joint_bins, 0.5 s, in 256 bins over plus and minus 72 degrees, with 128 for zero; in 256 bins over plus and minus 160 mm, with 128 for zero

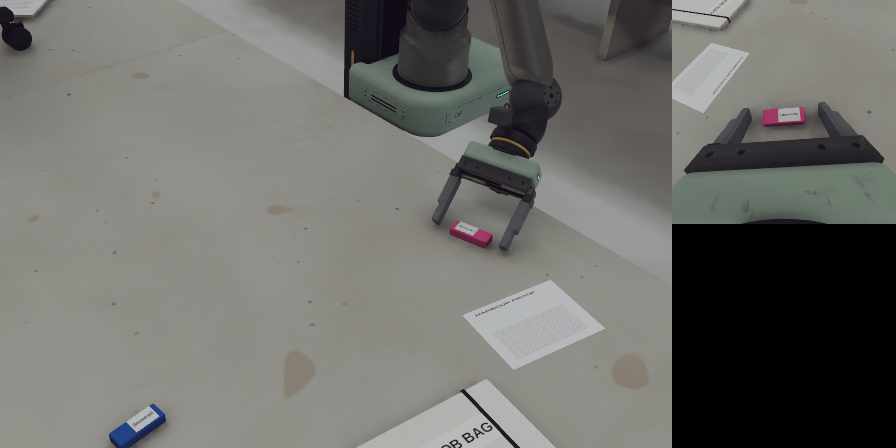R joints 44 32 21 120 71 -47 140, 476 -365 17, 22 -77 -60, -96 -27 0, 97. Torso joints 321. Base. Camera 1012 -1071 693, -61 51 -61, 64 77 1

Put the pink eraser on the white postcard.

128 128 128 128 128 128 128 121 128 128 128 128
